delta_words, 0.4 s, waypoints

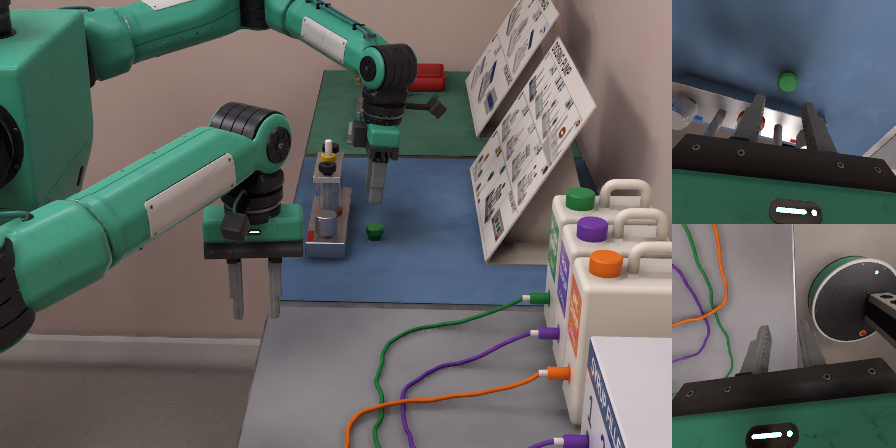R -96 604 1148, 0 100 1, -100 0 -5, 31. L 59 674 1689, -10 99 -1, 9 0 -100, 43. Base. Camera 760, 0 40 92, 100 0 0

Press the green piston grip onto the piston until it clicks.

R right 0 tipaway 0 L right 4 down 27 near 2 cw 4 open 2 B501500500
